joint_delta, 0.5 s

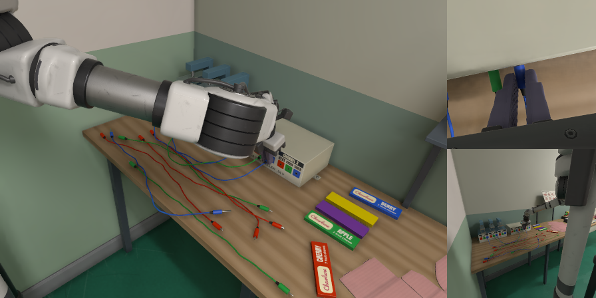R joints 59 82 -111 91 66 -53 42, 823 -127 55, 36 0 -93, 0 -100 0, 10. Torso joints 681. Base. Camera 152 -550 631, 61 55 -58, 70 -71 6

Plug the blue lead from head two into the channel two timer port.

R497498502492499508496490 B500500500
